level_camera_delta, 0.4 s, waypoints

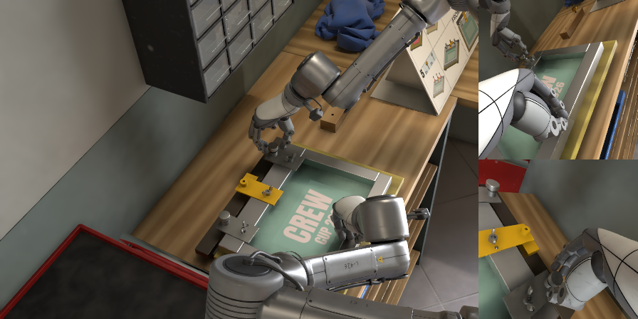R -28 1027 999, 1 100 1, -100 1 6, 26, tips 15 29 134, 25 72 135, 7 72 135, -11 44 69. L 136 1048 735, 0 100 1, 36 1 -93, 0, tips 18 -44 133, 24 -56 134, 6 -58 134, -11 -61 131. Base. Camera 1926, -8 73 68, 99 11 0

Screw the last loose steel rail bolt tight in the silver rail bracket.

R497498503499454501501t500500500i500500500m500500500r500499501 L499511497499500500500t500500500i500498501m500499501r500499500
